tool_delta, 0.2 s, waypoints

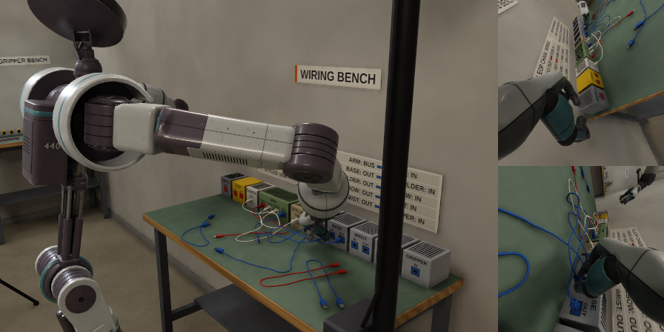R 256 686 1520, 54 73 41, -60 -1 80, 2, tips 22 43 153, 24 75 155, 9 55 80. L -215 535 2165, 24 92 31, -80 1 60, 15, tips 24 -34 133, 26 -83 135, 9 -54 93. Base. Camera 739, 0 27 96, 100 2 0

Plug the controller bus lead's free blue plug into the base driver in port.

R498500502500501500498t501507498i501493498m500500500 L500500500500500500499t500500500i500499500m500500500 B500500500
